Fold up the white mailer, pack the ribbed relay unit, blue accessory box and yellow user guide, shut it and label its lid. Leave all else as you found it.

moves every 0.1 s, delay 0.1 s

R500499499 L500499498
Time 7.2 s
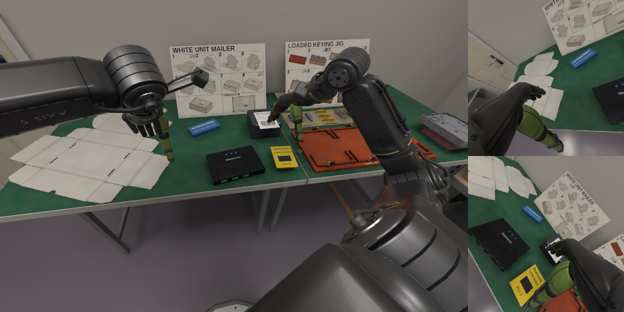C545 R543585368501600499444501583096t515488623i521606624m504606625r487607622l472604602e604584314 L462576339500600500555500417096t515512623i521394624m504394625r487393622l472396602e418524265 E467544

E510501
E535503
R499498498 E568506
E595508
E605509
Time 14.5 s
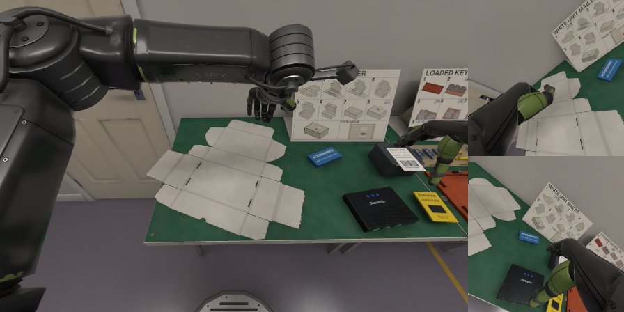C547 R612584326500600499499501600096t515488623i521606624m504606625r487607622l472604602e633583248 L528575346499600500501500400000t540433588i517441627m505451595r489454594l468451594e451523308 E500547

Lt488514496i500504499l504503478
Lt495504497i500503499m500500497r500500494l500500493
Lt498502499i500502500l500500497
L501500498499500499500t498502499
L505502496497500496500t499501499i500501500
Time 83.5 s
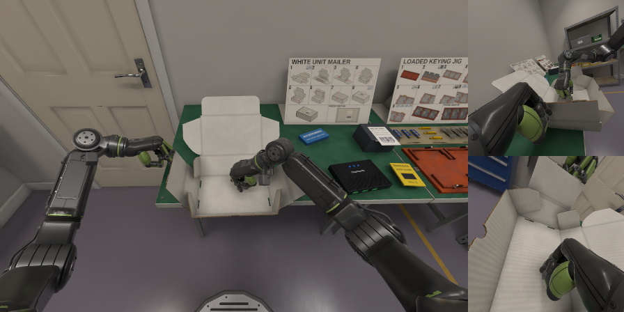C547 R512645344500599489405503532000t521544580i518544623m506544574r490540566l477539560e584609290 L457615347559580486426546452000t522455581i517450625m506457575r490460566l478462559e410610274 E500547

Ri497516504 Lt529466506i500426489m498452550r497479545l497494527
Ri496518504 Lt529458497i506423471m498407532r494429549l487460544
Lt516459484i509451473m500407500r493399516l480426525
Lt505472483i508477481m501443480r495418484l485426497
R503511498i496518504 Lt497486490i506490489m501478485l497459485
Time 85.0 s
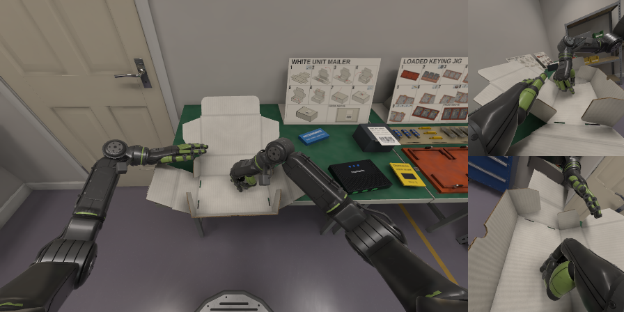C547 R512645344500599489405503532000t521544580i518546624m506544574r490540566l477539560e584609290 L467633353559580486426546452028t556396574i526360601m504347601r482355597l460378585e419613277 E500547

Ri496523505 L502517496501500501500t499500500
Ri495524505 L504511489501502501500
Ri496523505 L505505485502503501500
Ri496523505 L506503484502503500500t501500500
Ri496523504 L507503483502503500500
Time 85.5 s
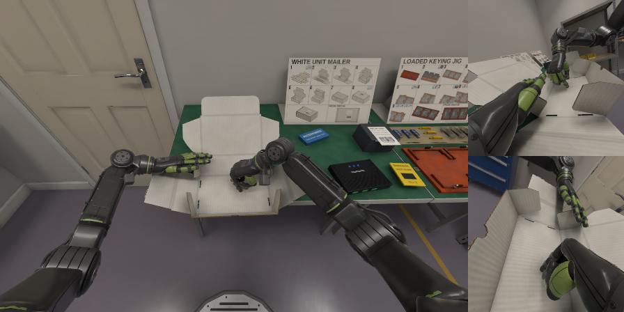C547 R512645344500599489405503532000t521544580i517547624m506544574r490540566l477539560e584609290 L468638348557581486423546456028t555396574i526360601m504347601r482355597l460378585e420616273 E500547

L509504481502502501500
Ri496523504 L511506480502502501500
L511509479501502500500
Ri495525504 L511512479501502500500l501501502
L510515478501502500500l501501502
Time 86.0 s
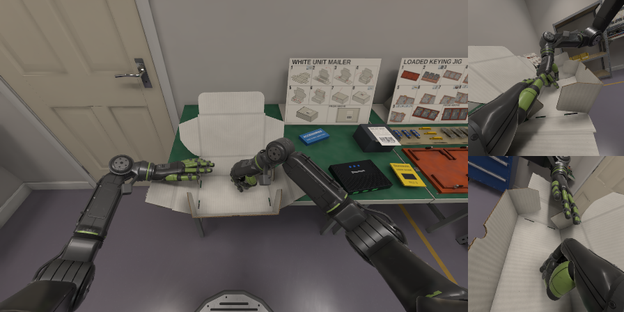C547 R512645344500599489405504532000t521544580i518545624m506544574r490540566l477539560e585609290 L470639340554583487420547462028t556396574i526360601m504347601r482355597l460375582e418619267 E500547

Ri495526504 L511515481500501499500
L510512488
Ri495526504 Ll498504506
L500505500l498505507
Ll497507508
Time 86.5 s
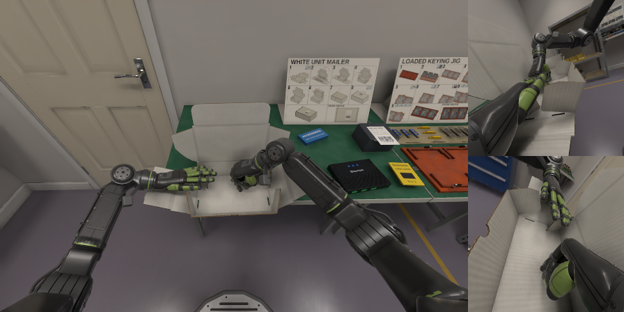C547 R512644344500599489405503532000t521544580i517548625m506544574r490540566l477539560e584609290 L472642335555582489420549465028t556396574i526360601m504347601r482355597l462373580e418621263 E500547

Ll497507508
R501508499501500502500 Ll496507508
R501497498504501512500 L499507501l496508509
R498482497507501518500 L499507500l496509509
R494464497509500516500i498507501 L499507499l495510510
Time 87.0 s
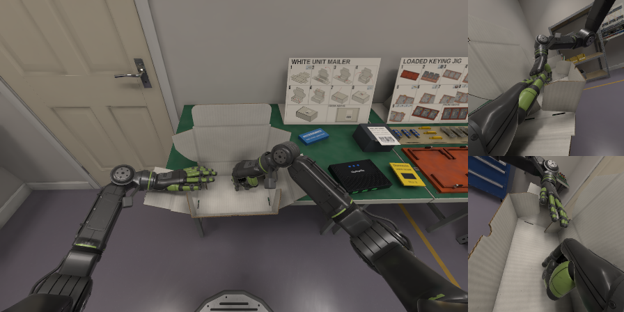C547 R511641343485599495406488533000t521544580i514566628m506544574r490540566l477539560e588612284 L472642335556582490420550466028t556396574i526359601m504347601r482355597l463374582e418621261 E500547

R490454495509499511500i502487498 Ll495510510
R488452495508499509500i503483497e499499501 Ll494509509
R483455496507499508500i502484497 Ll493510509
R474462499505499506500
R465470503503499503500 Ll493510509
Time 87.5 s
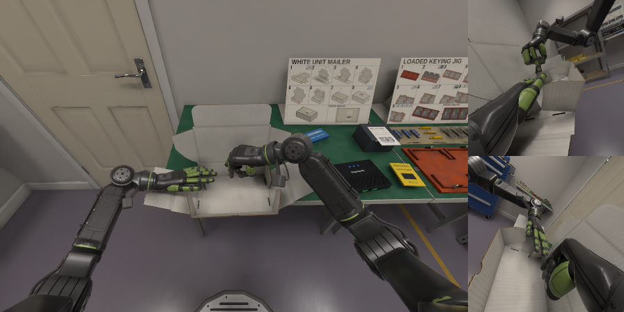C547 R502618342469595508410468528000t521544580i517549625m506544574r490540566l477539560e586612286 L472642335556582490420550466028t556396574i526359601m504347601r482355597l461377584e418621261 E500547

R456477506i500499500 Ll493510509
R452482508e466488524 Ll494510509
R451484508e474479527
R459488513e482474527
R478496525e486479519 Ll494510510
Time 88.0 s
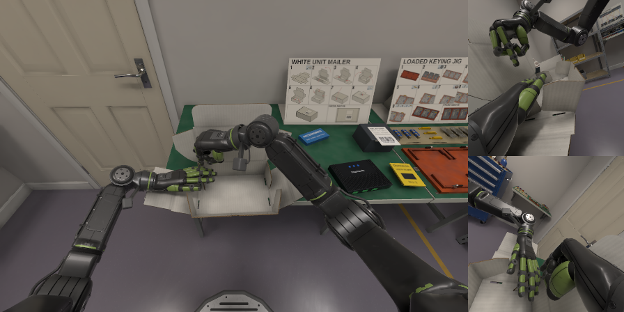C547 R478608347468594509409467527000t521544580i517548625m506544574r490540566l477539560e571602300 L472641335556582491420551467028t556396574i526359601m504347601r482355597l460377584e418621261 E500547

R494502535e487485512
R500505539 Ll494510510
R501505533 Ll495510509
R501502518
hold
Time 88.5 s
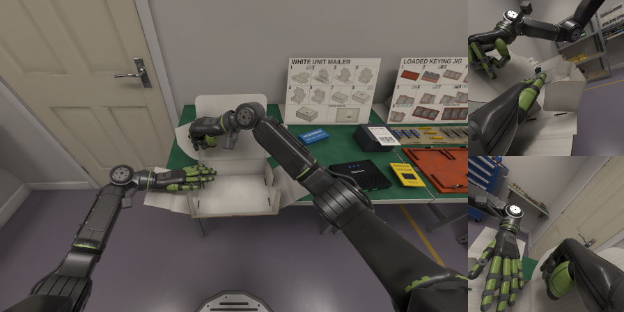C547 R476610362468594508410467527000t521544580i517548625m506544574r490540566l478538560e565595304 L472641335557582492421551466028t556396574i526359601m504347601r482355597l456375581e418621261 E500547

Ll498513513
R502499491l500501500
R503498471 Ll499513513
R505498453 Ll500514514
R507498446 Ll500514514
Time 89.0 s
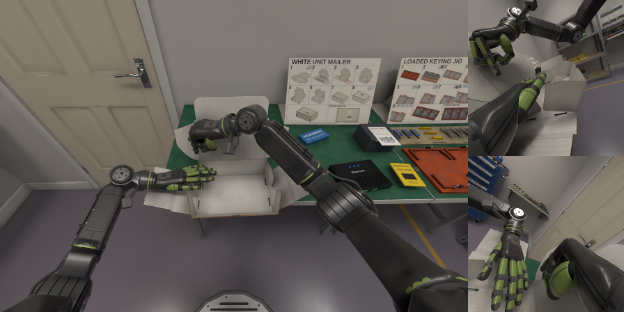C547 R477609351468594509410467527000t521544580i517548625m506544574r490540566l478539559e570600301 L472641335557582491421551466028t556396574i526359601m504347601r482355597l458376584e418621261 E500547

R508500445500502501500 Ll500514513
R510508447500506502500l500499500
R512514449501508503500 L500509499493499502500
R511518450501506505500
R508521451501503505500 Ll495511509
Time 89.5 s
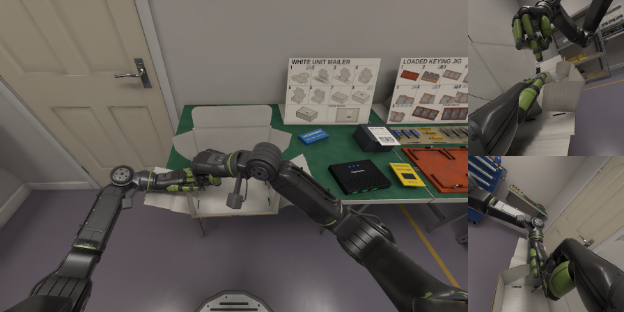C547 R482614324464592515415461535000t521544580i517548625m506544574r490540566l478538560e582614285 L472641335556582491421551466028t556396574i526359601m504347601r482355597l463379588e418621261 E500547

R505526454502501505500 Ll494511509
R503530462502500505500 Ll493510508
R500533477501499504500
R498531491500499503500 Ll493509507
R497523503500500501500
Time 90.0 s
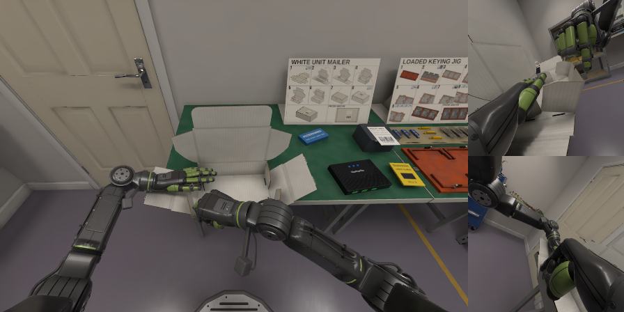C547 R483629307457589517418454534000t521544580i517548625m506544574r490540566l478538560e589623265 L472641335556582491421551466028t556396574i526359601m504347601r482355597l462380588e418621262 E500547

R498513511 L499509500494499502500l493508507
R499503516 Ll493508506
R499498518 L498508500494499502500l493507506
R499496520 L498508499495499502500l493507506
R500496517 Ll493507506
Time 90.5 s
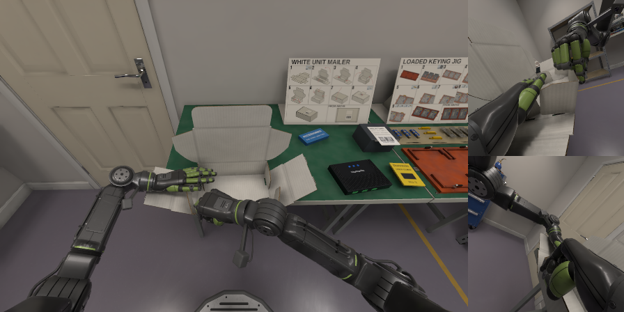C547 R482632314457589518418454534000t521544580i517547624m506544574r490540566l478538560e589621269 L472642335556583492420550467028t556396574i526359600m504347601r482355597l460378586e418621260 E500547

R500498510 L499509500496499502500l494507506
L499510501498499502500l494508507
Ri500501500 L499510501498499503500
R501502497 L499509501497499503500
R501507487 L499509501496499502500
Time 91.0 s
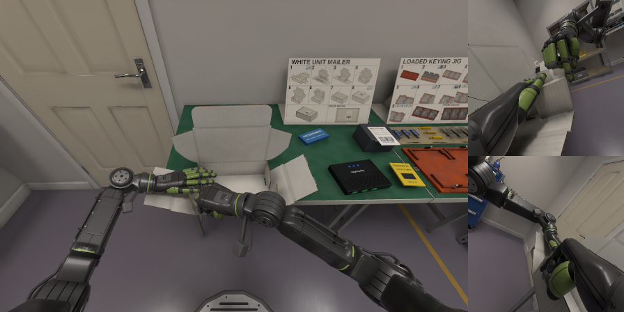C547 R482632316457589518418454534000t521544580i517547624m506544574r490540566l478538560e589621270 L472643335554584497420551469028t556396574i526359600m504347601r482355597l459377585e418622259 E500547

R501509483i500499500 Ll496508508
R500505490
R500502497i500499500
Ri500501500
Ll497510509
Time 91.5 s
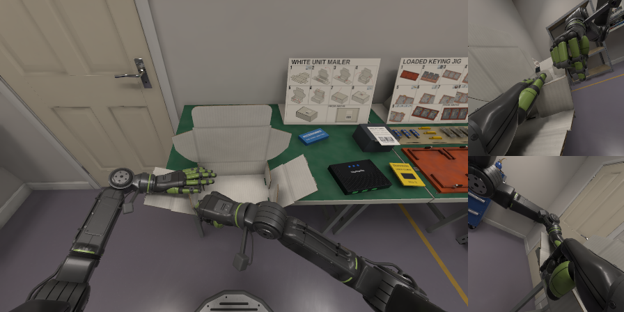C547 R482634311457589518418454534000t521544580i517547624m506544574r490540566l478538560e589623266 L472643335554584497420551469028t556396574i526359600m504347601r482355597l458376584e418622259 E500547

hold
Ri500502501
R501500502i500502501
hold
R500500502
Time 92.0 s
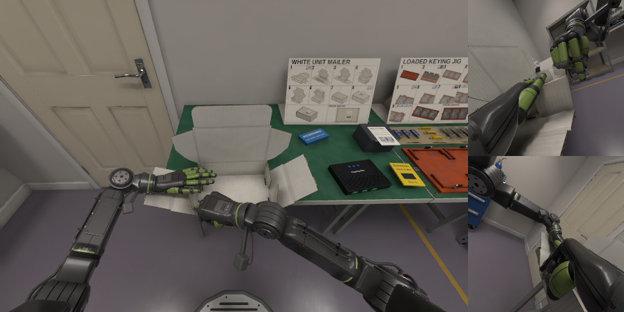C547 R483634312457589518418454534000t521544580i518548625m506544574r490540566l478538560e590622266 L472643335554584497420551469028t556396574i526359600m504347601r482355597l459378585e418622259 E500547

Ll497508508
R500500501
hold
Ll497509508
R500498503 L503508500495498502500t499501501
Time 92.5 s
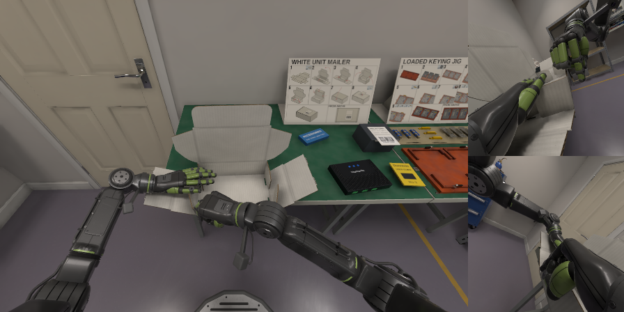C547 R483634312457589518418454534000t521544580i518548625m506544574r490540566l478538560e589622266 L472643335554584498420551469028t556396574i526359600m504347601r482355597l459377585e418622259 E500547

R499496507 L508509501496495502500l497509508
R499494511 L511511502497494502500l497508508
R500493513 L510512501498495502500l497507507
R500494514 L507514500499496503500t503501501
R499495515 L504516500500498503500t504502501l498507507
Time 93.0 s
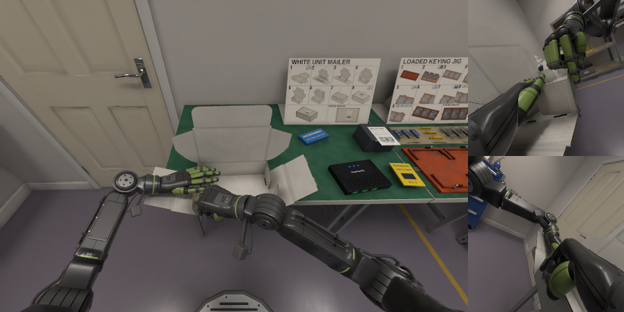C547 R482632317457589517418454534000t521544580i518547624m506544574r490540566l478538560e588621271 L476643337553584505422551465027t552395574i526359600m504347601r482355597l459378586e420624256 E500547

R501491505 L502517499500500503500t504502501
R505484486500501499500 Lt504502501l499507507
R513479479499500498500i499501500 Lt504502501
R522473490499500497500 Lt504502502
R534475507498501496500 Ll499508507
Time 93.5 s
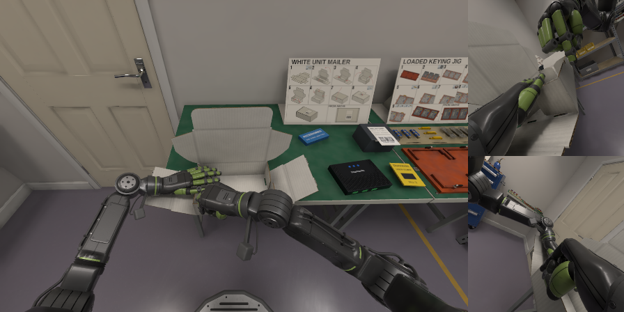C547 R487623314460590517417456535000t521544580i517548624m506544574r490540566l478538560e592618272 L476644338552585508421552466027t553395573i526359600m504347601r482355597l460377585e421624256 E500547

R544484518498501497500
R550490523498501497500i500499500e540475500 Lt504503502
R551491524499501497500 Ll498509508
R551491523499501497500i500499500
R551491522499501498500 L499512497497500502500t505503502
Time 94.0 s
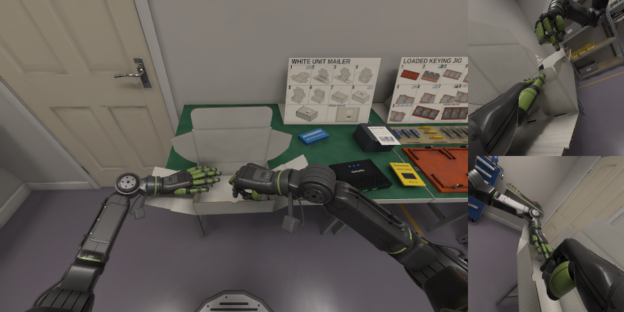C547 R513616325465592516416462538000t521544580i517548624m506544574r490540566l478538560e612604272 L476644337552585508421552466028t554395574i526359600m504347601r482355597l461378586e420624256 E500547

R552493517498501498500 Lt505503502
R554494513 Lt505503502
R555494510499500499500
R555494508499500498500 Lt504503502l498507507
R555494508500500499500 Lt505503502
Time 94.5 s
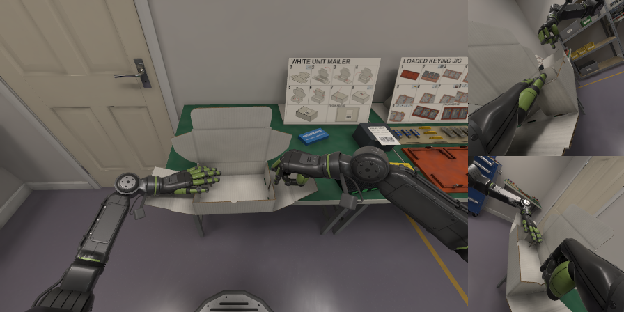C547 R543613332468594515415465540000t521544580i517548624m506544574r490540566l478538560e628588262 L476644338552585508421552466028t555396575i526359600m504347601r482355597l460379586e420624256 E500547

R554495509502499500500
R552498511507497504500 Lt504503501l498508508
R550501513514494510500 Lt505503501
R549504515520493513500 Lt504503501l498508508
R549505517522493514500 Lt503502502l498507508
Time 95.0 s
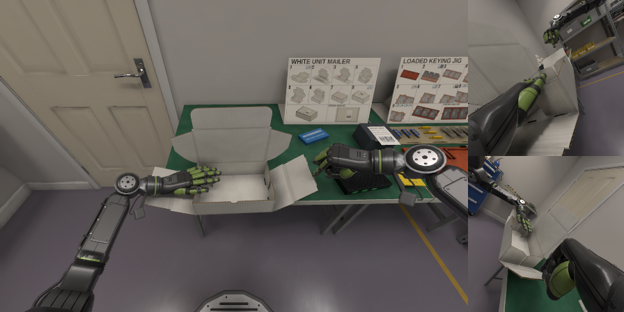C547 R572612339455584529418448525000t521544580i517548624m506544574r490540566l478538560e632587250 L476644338552585508421552466029t556396574i526359600m504347601r482355597l460378586e420624256 E500547

R549505517522492515500 Lt503502502
R547504518522492515500 Ll499507507
R534503514517494511500
R514502507508496505500 Lt504503501
hold
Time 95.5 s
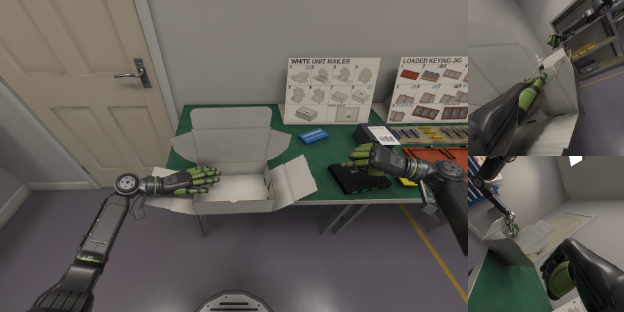C547 R592613346435560547432427497000t521544580i517548624m506544574r490540566l478538560e623599257 L475644337552585509421552466029t556396574i526359600m504347601r482355597l460377585e420624255 E500547

Lt503502501
Lt503502502l498508508
hold
hold
R497499501
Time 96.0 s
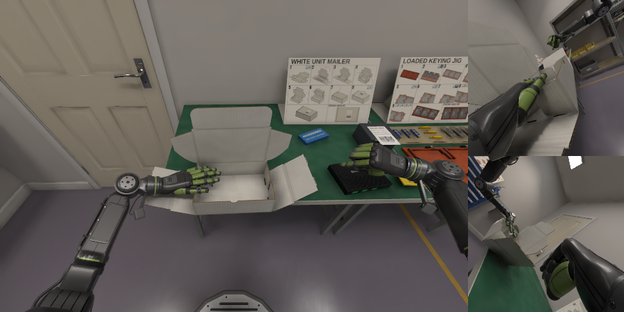C547 R591613346435560546431427497000t521544580i517548624m506544574r490540566l478538560e623599258 L476644338552585509421552466029t556396575i526359600m504347601r482355597l460377585e420624256 E500547

Lt503502501
R498499500
Lt502502501
hold
Ri500501500
Rt500500508i499509502m500500504r500500501 Lt504502502i501498497
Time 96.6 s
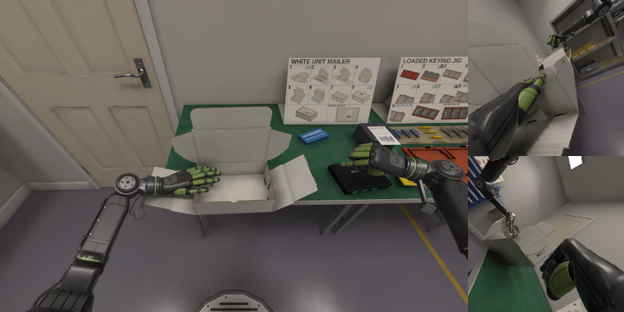C547 R591612346435560546431427497000t521544580i517548624m506544574r490540566l478538560e623599258 L476644338552585509421552466028t554396574i526358600m504347601r482355597l460377585e420624256 E500547

Rt498493528i498527505m499502521r500498513l500499506 Lt505503502
Rt496470542i499543503m498523542r499507537l500501527
Rt495447533i502550498m498555544r496544552l497525546 Lt503502502
Rt496452514i502533496m498552527r498561540l493555539
Rt498474500i503518496m500533507r499550516l493558516
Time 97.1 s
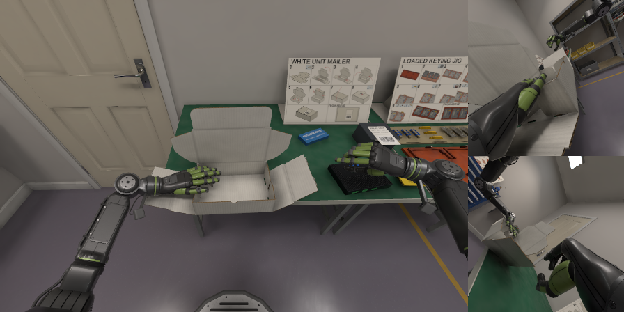C547 R591613346435560546431428497067t516505626i517593627m504580624r488564617l475550601e623599258 L476644338552585509421552466028t556396575i527359600m504347601r482355597l460377585e420624256 E500547

Rt499490498i503508498m500516500r500528500l498539495
Ri503504499r500513498l501517493 Lt503502501l498509508
hold
Rl500504498 Lt502502501l498508508
Lt503502501l498509509
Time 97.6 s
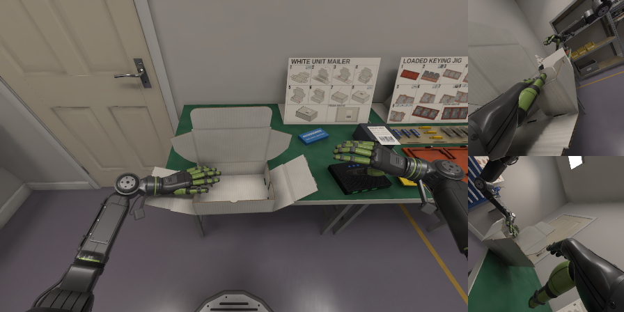C547 R591612346435560546431427497096t515488623i521606624m504606626r488607622l472603603e623599258 L476644338552585509421552466028t555396574i527359600m504347601r482355597l460378585e420624256 E500547

Ll498509509
Rt500508501i500496501m500496499r500495500l500497502 Lt502502502l498508508
R496502501t500516501i500488501m500489499r500488500l500491505 Lt502502502
R494505502t500515501i500486501m500488500r500489500l500491505
R493507502t500512500i500489500m500487500r500489500l501491504
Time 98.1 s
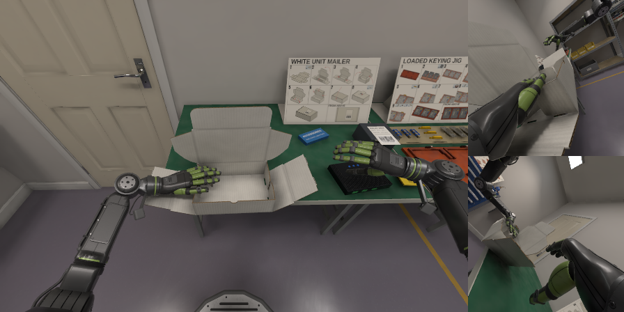C547 R590613347434560546431427497083t515500624i521596626m504598625r488598622l472598606e622600258 L476644338552585509421552466028t554396574i527359600m504347601r482355597l460377585e420624256 E500547

R493506502t500506500i500496500m500494500r500490500l501493503 Lt502501501
R493506502i500496500m500495500r500496500l500495502 Ll499508508
R492506502t500502500i500501500m500500501r500496500l500496501 Lt503502501
R493507502t500507500i500498500m500499500 Lt503502501
R493507501t500501500i500497500m500497500
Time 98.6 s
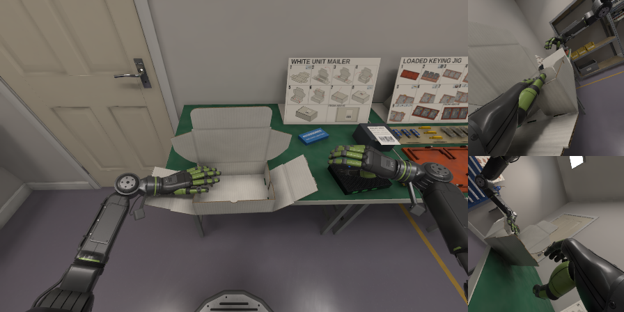C547 R587617347434560546431427497066t515508624i521589626m504589626r488588622l473588610e620602258 L476644338552585509421552466028t554396574i527359600m504347601r482355597l460377585e420624256 E500547

R493507502t500504500i500497500m500498500
R492506502t500497500i500498500m500498500
R493506502t500497500
R493506502
R493506502
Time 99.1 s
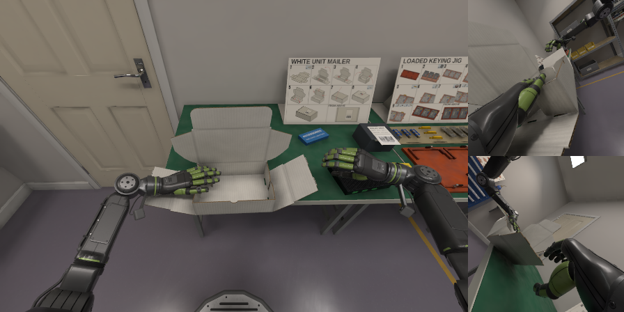C547 R584621348435560546431428497062t515509624i521586626m504586625r488586622l473588609e618604259 L476644338552585509421552466028t554396574i527359600m504347601r482355597l460377585e420624256 E500547

R493507502
R492513501e497503500
R490518501t500496500i500504500m500503500r500503500l500502500 Lt504503501
R484515500
R478508499l500502499 Lt505503501
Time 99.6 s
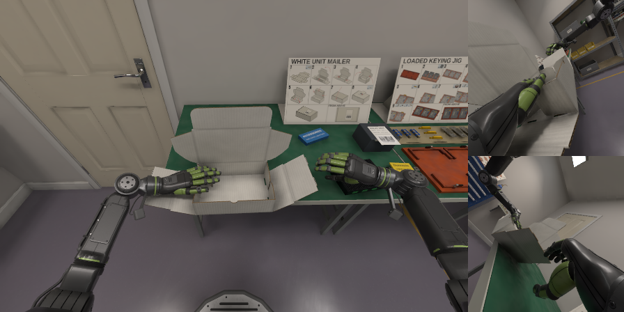C547 R579628349434560546431427497066t515506624i521588626m504587625r488588622l472589609e616607259 L476644338552585509421552466028t554396574i527359600m504347601r482355597l460377585e420624256 E500547

R475498499500500502500l500502499 Lt508504501
R474488499500500505500t500498500i500502500m500502500r500503500l500504499 Lt509504501
R472483499500500506500
R469483498500500505500t500496500i500503500m500504500r500504500l500503499e496505495 Lt507504502
R465486498500500504500e495505496 Lt504504502
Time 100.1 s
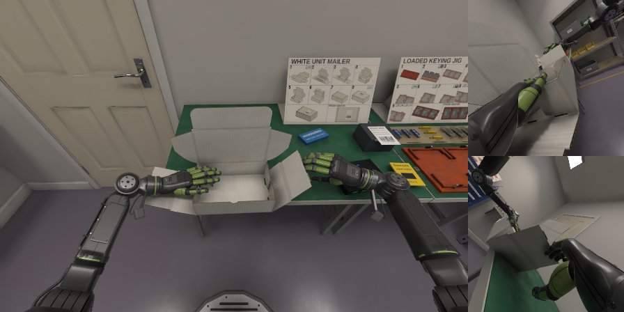C547 R565624348431556546436423497072t515503624i521591626m504590625r488592622l472593608e613611257 L476644338552585508421552466030t559397573i527359600m504347601r482355597l460377585e420624256 E500547

R464489498500500504500 Lt500502503
R474493499 Lt499501503
Ri501504499 Lt497500503
Rm501501500 Lt496499502
Ri501505499 Lt495499501
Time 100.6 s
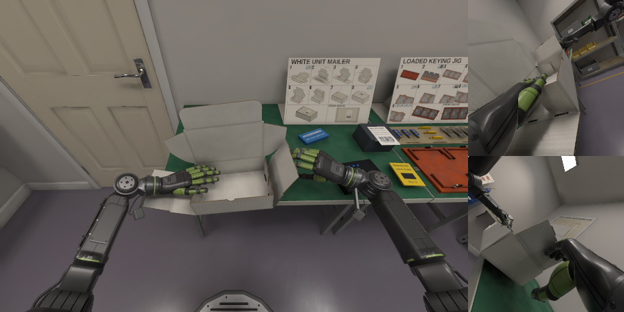C547 R554620347428552546440420497076t515501624i520590625m503592625r488594622l472595607e610613256 L475644338552585510422552466029t555397575i527359600m504347601r482355597l459377584e420624255 E500547

L502513496t495499501
Rt500501500i501503500m501500500l500501500 Ll501509510
R501501500t500502500i501502500r500498500l500499501 Lt498499500l502510510
R507502500500500498500m501499500 Ll502510511
R511503501
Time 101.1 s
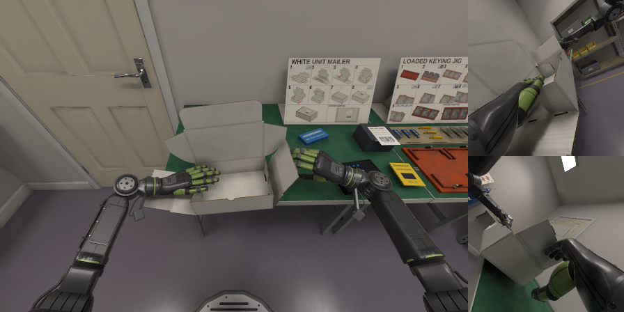C547 R555621347428552546440420497074t515502624i521590625m504591625r488593622l472594607e611613256 L475644338553584510422553466027t550395575i527359600m504347601r482355597l459377584e420624255 E500547

R513502501500500498500t500501500i500501500m500499500l500498501 Lt501501500l502510511
R513502501t500504500i500499500r500498500 Lt502501500
R513503501500500498500t500509500i500495500m499498500 Ll501511511
R512504501t501515500i500493500m500496500 Lt504501500l500512511
R512505501500500498500t500498500i500502500m499500500
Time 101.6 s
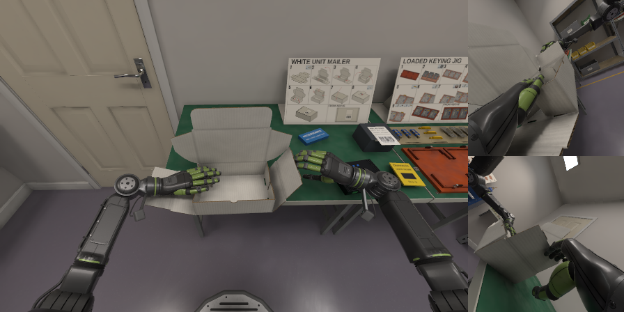C547 R562622348430554546437422497064t515508624i521587625m504589625r488590622l472592608e612612256 L476644338552585510422552467027t549394574i527359600m504347601r482355597l461377586e420624255 E500547

R512506501i500504500m500501500 Ll499510509
R512506501500500499500m500502500 Ll499509508
R508504501500500499500 Ll499508508
L500512499
hold
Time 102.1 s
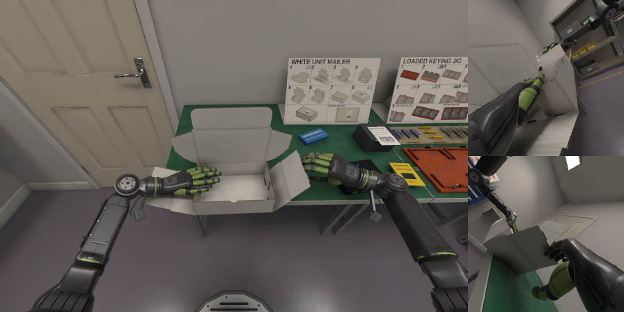C547 R568625348431556546436423497069t515505624i521589626m504589625r488590622l472591608e613611257 L476644338552585510421552466027t551395574i527359600m504347601r482355597l461378586e420624255 E500547

L499512499t501501501l498509509
L499511499t500501501l498509509
Lt499501501
Lt499500501
Lt499500501
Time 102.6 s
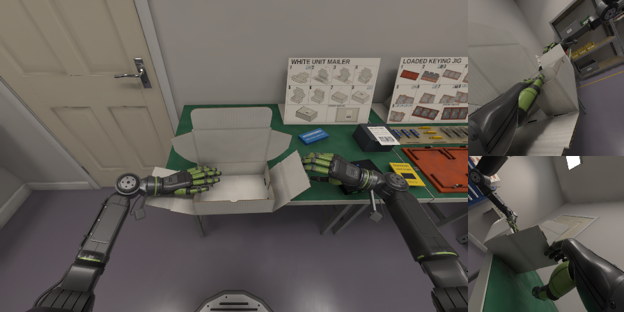C547 R568625348431556546436423497069t515504624i521589626m504589625r488590622l472591608e613611257 L476644338552585509421552467027t550395574i527359600m504347601r482355597l461377585e420624256 E500547

Rt500501500i500499500m500499500l500499500 Ll497510509
R505487499498501500500t500504500i500498500r500496500l500497501e510492496
R513466496496502500500t501514500i500493500m500496500
R508452492495503500500t500506500i500497500m500498500
R491451490494503501500t501514499i500492500m500495500
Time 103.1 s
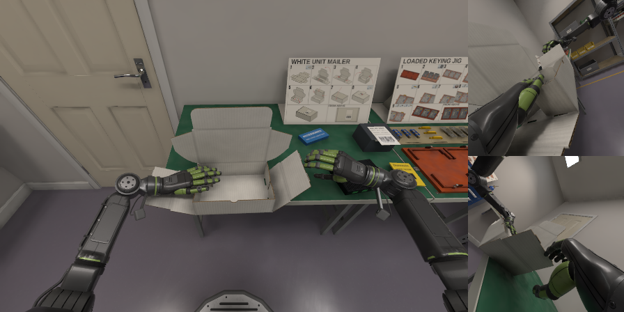C547 R571616347432558546436423501058t515513625i521584626m504586625r488587622l472589609e619605254 L476644338552585510421552467026t549394574i527359600m504347601r482355597l461378586e420624256 E500547

R470462491493503501500t500494500i500502500m500501500e513487490
R453478492494503501500m500501500e507493494 Lt501501501
R444488492494503501500e502498498
R442491492494504502500e500499504
R442494494495504502500e499498511
